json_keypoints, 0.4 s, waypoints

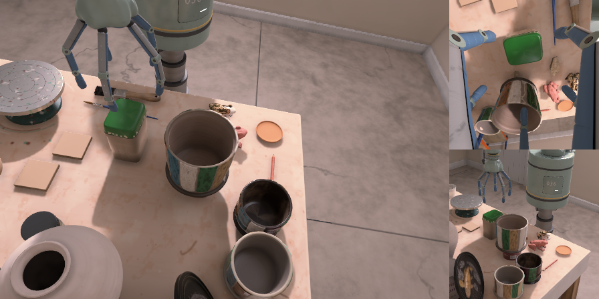R 399 -373 251, 5 3 -100, 39 92 5, 145, tips 0 -79 191, 80 -26 192, 46 64 191, -46 63 191, -75 -24 192. Camera 852 -551 691, -37 45 -81, 62 77 15
{"arm": {"points": [392.5, -377.0, 371.1, 366.8, -449.3, 247.2, 431.2, -297.3, 255.4], "thumb": [0.0, -79.2, 191.4], "index": [80.2, -26.0, 191.7], "middle": [46.4, 63.8, 191.5], "ring": [-46.1, 63.4, 191.2], "little": [-74.6, -24.2, 191.7]}}

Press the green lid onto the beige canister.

{"arm": {"points": [393.2, -377.1, 374.9, 367.0, -449.2, 250.8, 431.5, -296.6, 259.5], "thumb": [0.0, -79.8, 191.4], "index": [74.9, -24.6, 191.7], "middle": [46.3, 64.3, 191.4], "ring": [-46.1, 63.9, 191.1], "little": [-74.8, -24.7, 191.7]}}
